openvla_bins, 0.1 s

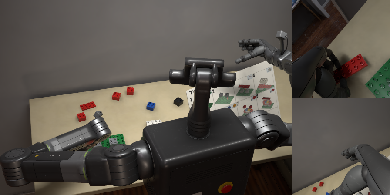R 344 -167 1558, -88 14 45, 27 -64 72, 96, tips 15 -12 123, 21 106 124, 4 106 125, -13 107 122, -28 104 102. L -271 239 1617, -2 74 68, 100 6 -4, 16, tips 18 -25 107, 17 -68 107, 6 -45 62, -10 -43 56, -22 -42 51. Base. Camera 1297, 3 -74 -67

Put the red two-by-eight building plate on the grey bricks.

128 128 128 128 128 128 255 128 128 128 128 128 128 128 128 128 128 128 128 128 128 128 132 123 128 128 139 137 2 128 128 128 128 128 128 128 128 128 128 128 128 128 128 128 128 128 128
